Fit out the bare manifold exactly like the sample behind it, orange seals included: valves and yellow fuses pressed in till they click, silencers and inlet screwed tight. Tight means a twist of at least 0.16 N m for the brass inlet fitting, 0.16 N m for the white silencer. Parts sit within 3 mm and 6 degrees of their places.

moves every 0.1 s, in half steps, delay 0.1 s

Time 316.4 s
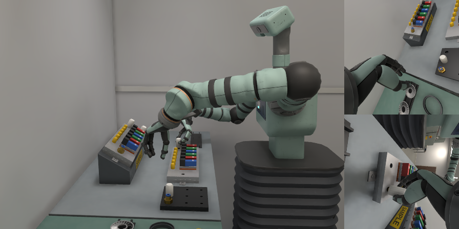C513 R508622636445577468552501414020t512523604i517555605m503555606e586601687 L489582482500600500583500444024t513479605i518442605m503442605e575524446

R502504500
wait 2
Rt502514496i500492498m501495498
Rt501505499i500497499m500498499
Rt500499500i500501500m500501500
Rt500499500i500501500m500501500
Rt500499500i500502500m500502500
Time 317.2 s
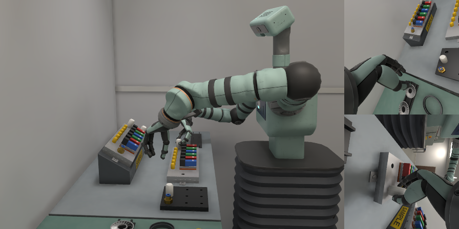C513 R508623636445577467552501414022t512521604i517556605m503556605e586602687 L489582482500600500583500444024t513479605i518442605m503442605e575524446

R502498501500498500500t500498500i500502500m500503500
Rt500495500i500506500m500507500
R502498500t500493500i500507500m500508500
R500496500504494493500t500495500
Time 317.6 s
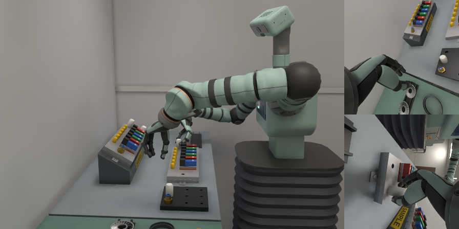C513 R508623636445577467553501415033t512517604i517562605m503562605e586602687 L489582482500600500583500444024t513479605i518442605m503442605e575524446

R500496500509490486500i501503500
R498496500514486480500
R498496499515484478500
R498496500517482475500
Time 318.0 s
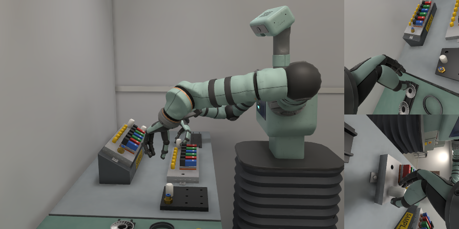C513 R508623636457585469560501420038t512514604i518565605m503565605e579597689 L489582482500600500583500444024t513479605i518442605m503442605e575524446

R498494500519482477500
R498494500520482479500
R498496499520482479500
R498496499522482478500
